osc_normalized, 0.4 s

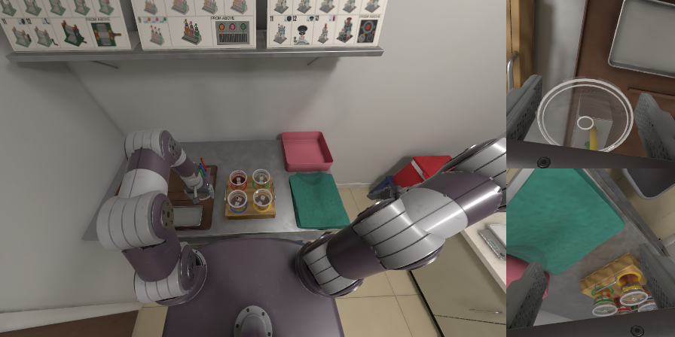R 262 -470 308, 19 31 -93, -85 53 1, 94. L 411 236 169, 3 1 -100, -1 100 1, 93. Base. Camera 15 -3 930, 59 -2 -81, -4 -100 0

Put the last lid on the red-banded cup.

[-0.002, -0.004, -0.001, 0.000, 0.000, 0.000, -1.00, 0.187, -0.518, 0.106, 0.000, -0.023, -0.102, -0.89, 0.000, 0.000, 0.000]
